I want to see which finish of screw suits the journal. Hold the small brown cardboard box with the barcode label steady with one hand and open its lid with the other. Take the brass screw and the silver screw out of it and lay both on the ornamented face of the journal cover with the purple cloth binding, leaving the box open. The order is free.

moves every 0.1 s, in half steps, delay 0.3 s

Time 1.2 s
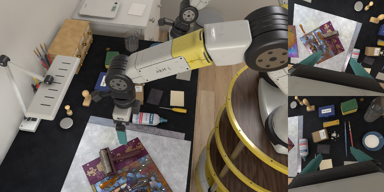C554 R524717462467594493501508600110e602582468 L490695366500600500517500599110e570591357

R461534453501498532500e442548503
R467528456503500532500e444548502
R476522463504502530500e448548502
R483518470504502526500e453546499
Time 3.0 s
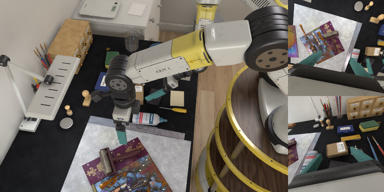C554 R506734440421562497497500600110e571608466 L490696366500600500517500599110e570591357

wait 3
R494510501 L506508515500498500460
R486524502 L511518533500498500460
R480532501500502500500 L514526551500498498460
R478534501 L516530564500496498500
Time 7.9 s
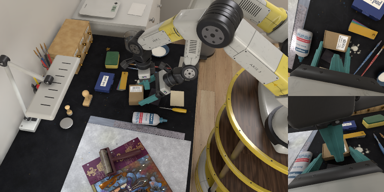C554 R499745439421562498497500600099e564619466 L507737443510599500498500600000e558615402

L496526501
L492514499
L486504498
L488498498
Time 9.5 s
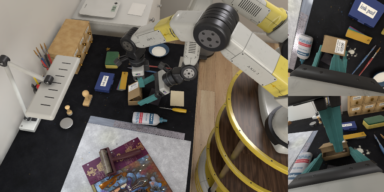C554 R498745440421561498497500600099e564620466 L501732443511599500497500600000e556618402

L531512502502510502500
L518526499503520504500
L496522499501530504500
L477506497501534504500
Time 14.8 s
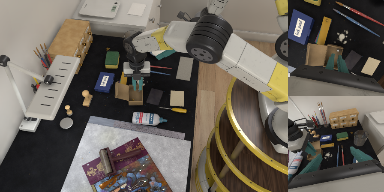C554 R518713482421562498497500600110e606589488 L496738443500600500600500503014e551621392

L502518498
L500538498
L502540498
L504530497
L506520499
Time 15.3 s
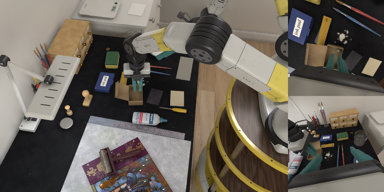C554 R518713482421562498497500600110e606589487 L496741442500600500600500503014e550622392

L508512501
L505502505
L503498508
L501498510
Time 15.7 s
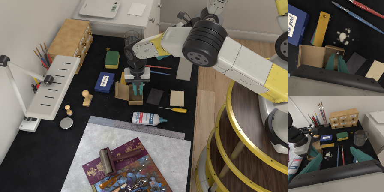C554 R518713482421562498497500600110e606589487 L497747443500600500600500503014e549626394

L500498512
L500498514
L502500512
L503500506
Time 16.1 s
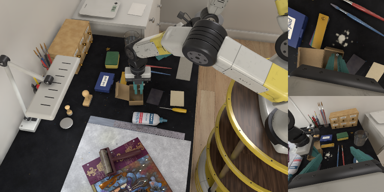C554 R518713482421562498497500600110e606589487 L497747445500600500600500503014e549627395

hold
L502498498500500500497
hold
hold
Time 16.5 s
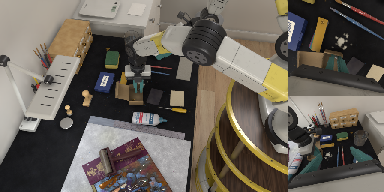C554 R518713482421562498497500600110e606589487 L497747447500600500600500503014e549628397

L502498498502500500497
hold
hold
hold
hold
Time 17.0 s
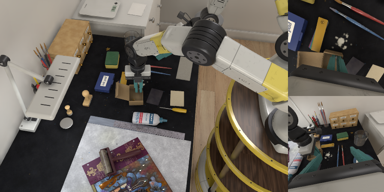C554 R518713482421562498497500600110e606589487 L497747447500600500600500503009e549628397

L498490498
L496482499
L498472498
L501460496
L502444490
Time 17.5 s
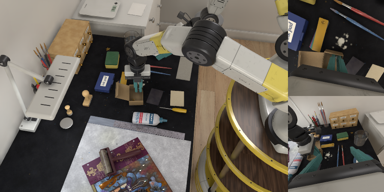C554 R518713482421562498497500600110e606589487 L496746447500600500600500503009e549628396

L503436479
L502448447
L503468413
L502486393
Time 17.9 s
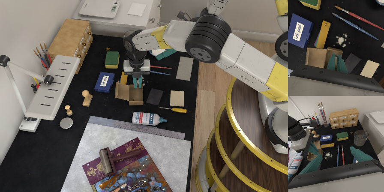C554 R518713482421562498497500600110e606589487 L496737446500600500600500503010e551623394

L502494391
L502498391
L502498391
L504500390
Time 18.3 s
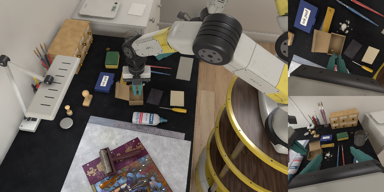C554 R518713482421562498497500600110e606589487 L497731427500600500600500503010e553613383

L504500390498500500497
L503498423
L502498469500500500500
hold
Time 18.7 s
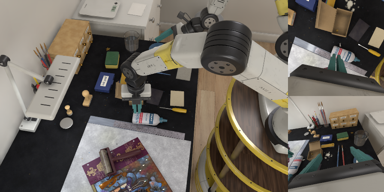C554 R518713482421562498497500600110e606589488 L497731403500600500600500503006e555607368

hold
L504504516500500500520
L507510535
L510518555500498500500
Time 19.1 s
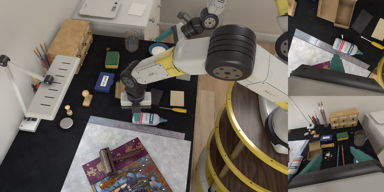C554 R518713482421562498497500600110e606589487 L497731397500600500600500503000e556606363

L510522567
L510522567500498500500
L509518559500498502500
L509514545500498502500
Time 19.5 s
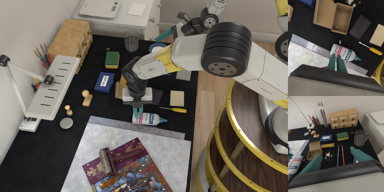C554 R518713482421562498498500600110e606589487 L498734406500600500600500504019e554608367

L505510532
L504506516
L503500504
R502498498 L502498500
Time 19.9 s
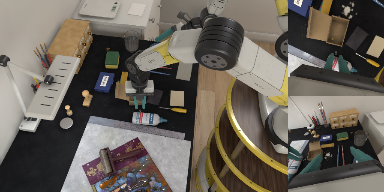C554 R518713482421562498497500600110e606589487 L500738418500600500600500505020e553611376

hold
hold
hold
L501510496
L499524494500502500500
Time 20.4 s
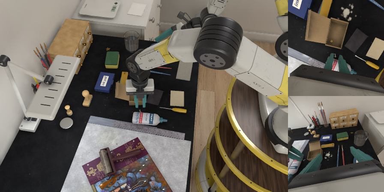C554 R518713482421562498498500600110e606589487 L500739419500600500600500505020e552612378

L499530494
L499530494
L499524496
L502520498
L502516498
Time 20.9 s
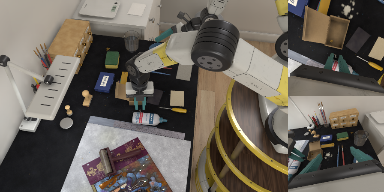C554 R518713482421562498497500600110e606589487 L499743419500600500600500504020e551615378

L502510498
hold
hold
L502498500500500500497
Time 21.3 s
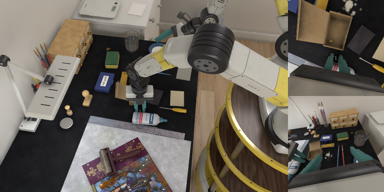C554 R518713482421562498497500600110e606589487 L499748418500600500600500504020e549618379

hold
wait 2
L502500498500500500497
hold
L500498498500500500497
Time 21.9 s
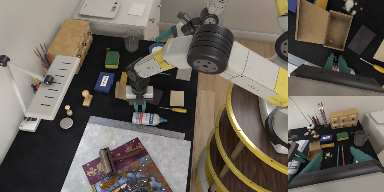C554 R518713482421562498497500600110e606589487 L499749418500600500600500504017e549618379

hold
L502498500502500500497
hold
hold
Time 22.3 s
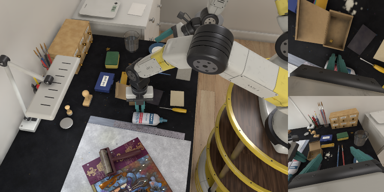C554 R518713482421562498497500600110e606589487 L499749418500600500600500504011e549618379

hold
hold
L502492498
L502484498
L502472498
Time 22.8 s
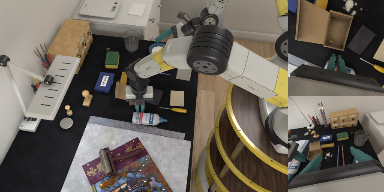C554 R518713482421562498497500600110e606589487 L499749418500600500600500504009e549618379

L502460498
L501446494
L501438482
L501448451
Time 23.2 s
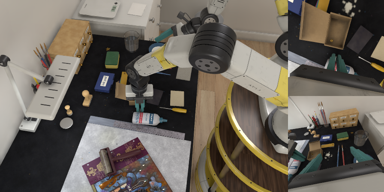C554 R518713482421562498497500600110e606589487 L499744418500600500600500504009e550616378

L500466419
L497484401
L497494397
L499498395
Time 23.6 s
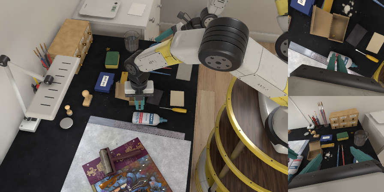C554 R518713482421562498497500600110e606589487 L499733411500600500600500504009e554609373

L499498395
L497498397
L498498403498500500500
L499500409
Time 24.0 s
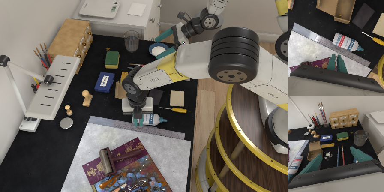C554 R518713482421562498497500600110e606589487 L498732388500600501600500504009e556605359

L500500415
L499506423
L500514433
L501526449
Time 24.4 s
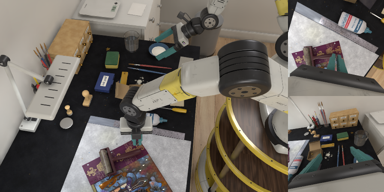C554 R518713481421562498497500600110e606589487 L497732368500600500600500504009e559604348

L501536464
L501540478
L502540488
L501532496
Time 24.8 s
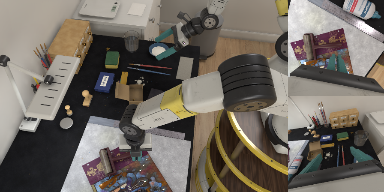C554 R518713481421562498497500600110e606589487 L497736355500600500600500504009e559606340

L502526500
L500518500
L500514500
L502506500
